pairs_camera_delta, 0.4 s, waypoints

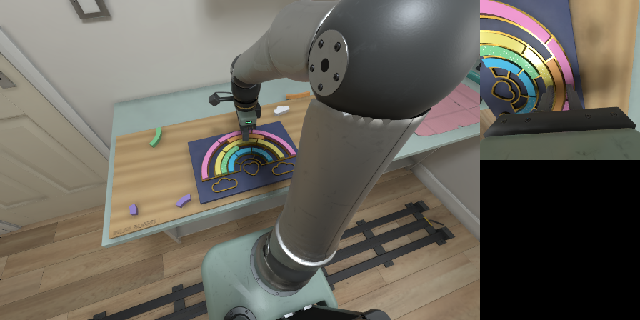R 16 -89 649, 0 57 82, -16 -81 57, 26. Base. Head -17 55. Camera 1332, 0 -57 -82

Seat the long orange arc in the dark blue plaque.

position x=+0 y=+0 z=+0 grip=-3 | base forward=+0 left=+0 turn_left=+0.0 | head pan=-0.1 tilt=+0.0
